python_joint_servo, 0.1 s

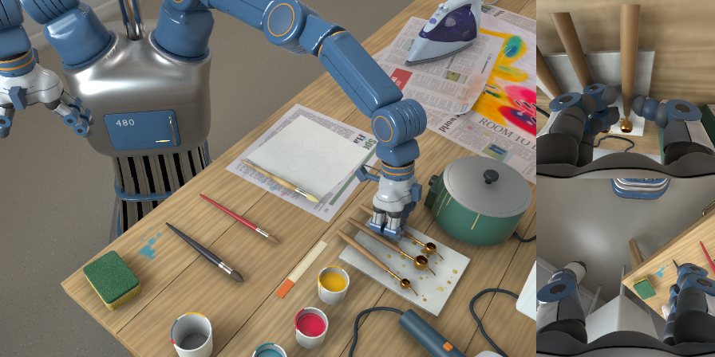R joints -15 30 2 89 -22 68 -63, 495 -97 228, 0 0 -100, 0 100 0, 115, tips 0 -72 116, 15 70 117, -15 70 117. L joints 36 69 21 28 -37 60 -70, 629 535 26, 27 9 -96, -68 72 -12, 15, tips 0 19 108, 15 -18 109, -15 -18 109. Torso joints 85. Camera 1169 216 747, -69 8 -72, 12 99 0
right.servo_j([-0.258, 0.531, 0.041, 1.553, -0.384, 1.191, -1.108])
right.gripper.move(0.115)
right.move_thumb(0.000, -0.072, 0.116)
right.move_index(0.015, 0.070, 0.117)
right.move_middle(-0.015, 0.070, 0.117)
left.servo_j([0.629, 1.206, 0.370, 0.481, -0.639, 1.048, -1.219])
left.gripper.move(0.015)
left.move_thumb(0.000, 0.019, 0.108)
left.move_index(0.015, -0.018, 0.109)
left.move_middle(-0.015, -0.018, 0.109)
torso.move(0.085)

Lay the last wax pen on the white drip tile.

left.servo_j([0.624, 1.170, 0.369, 0.500, -0.635, 1.067, -1.215])
left.gripper.move(0.016)
left.move_thumb(0.000, 0.020, 0.108)
left.move_middle(-0.015, -0.019, 0.109)
